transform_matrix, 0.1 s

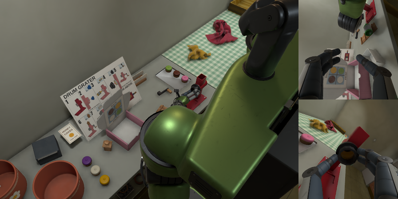R 419 -449 121, -1 -100 1, -71 1 71, 45, tips 0 -33 145, 12 29 146, -12 30 146. L 344 -69 169, 69 -70 -18, -29 -4 -96, 38, tips 0 28 146, 12 -27 146, -12 -27 147. Base. Camera -70 456 1232, 44 -46 -77, -72 -69 1
right matrix: 0.705 -0.709 -0.009 0.419 -0.002 0.011 -1.000 -0.449 0.709 0.705 0.007 0.121; gripper: 0.045; thumb: 0.000 -0.033 0.145; index: 0.012 0.029 0.146; middle: -0.012 0.030 0.146
left matrix: -0.667 -0.289 0.687 0.344 -0.709 -0.036 -0.704 -0.069 0.228 -0.957 -0.181 0.169; gripper: 0.038; thumb: 0.000 0.028 0.146; index: 0.012 -0.027 0.146; middle: -0.012 -0.027 0.147
base: 0.000 0.000 0.000

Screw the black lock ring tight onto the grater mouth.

right matrix: 0.966 -0.259 -0.005 0.420 -0.003 0.009 -1.000 -0.448 0.259 0.966 0.008 0.121; gripper: 0.043; thumb: 0.000 -0.031 0.144
left thumb: 0.000 0.028 0.145; middle: -0.012 -0.027 0.146
